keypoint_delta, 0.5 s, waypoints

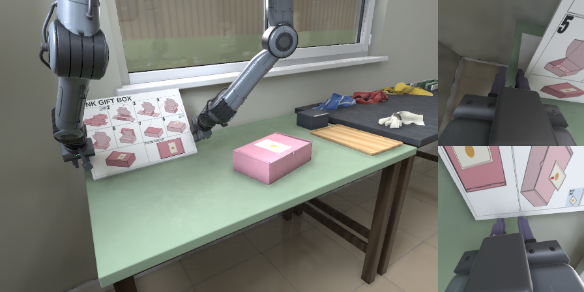R -125 379 1084, -38 61 69, -30 -79 53, 30. L -522 379 857, -34 74 58, 87 1 50, 25. Base. Camera 446, -2 37 93, 100 6 0

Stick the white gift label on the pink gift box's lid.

R506499504500504496498497501 L494501497507499504498499500 B500500500
